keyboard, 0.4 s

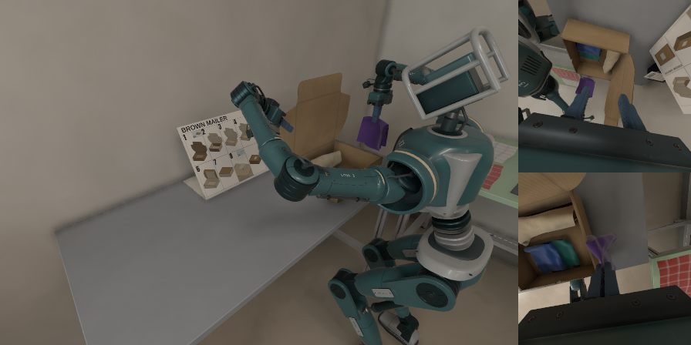R 497 395 1086, 1 100 -1, 78 0 63, 3. L 77 326 847, 59 64 48, -64 1 77, 51. Base. Camera 624, -1 52 86, 100 2 0

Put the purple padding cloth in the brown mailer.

R> a13 f31 s12 i1 L> a4 r4 w5
